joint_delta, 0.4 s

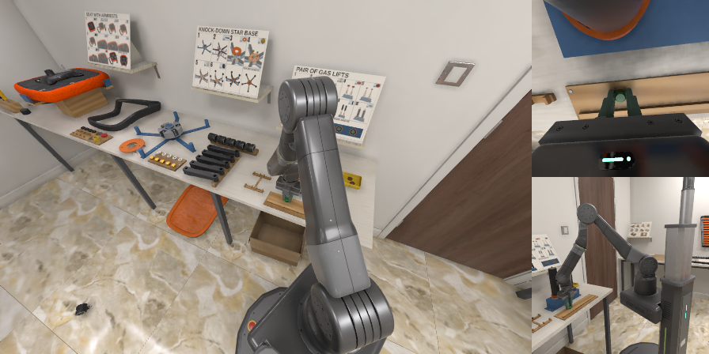R joints -63 55 91 0 34 40, 341 402 20, 0 0 -100, 38 -93 0, 19. Torso joints 451. Base. Camera -114 62 744, 47 51 -72, 73 -68 0

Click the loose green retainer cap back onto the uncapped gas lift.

R501436501500562500489
